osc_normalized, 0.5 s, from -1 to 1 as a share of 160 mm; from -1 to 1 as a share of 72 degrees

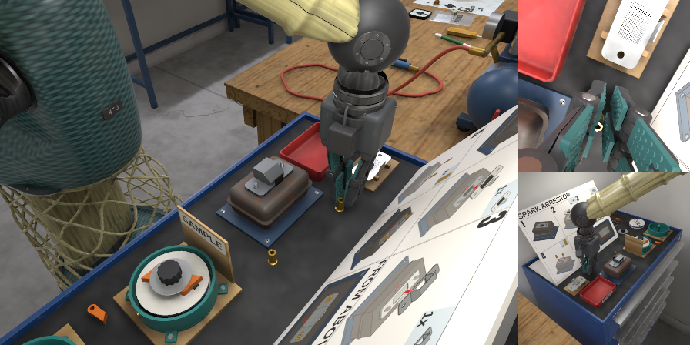R 799 -100 33, 1 1 -100, 99 -13 1, 9. Camera 894 -516 438, -38 64 -67, 88 47 -5

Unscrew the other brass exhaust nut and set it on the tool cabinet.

[0.004, 0.000, -0.028, -0.002, -0.001, 0.000, 0.65]
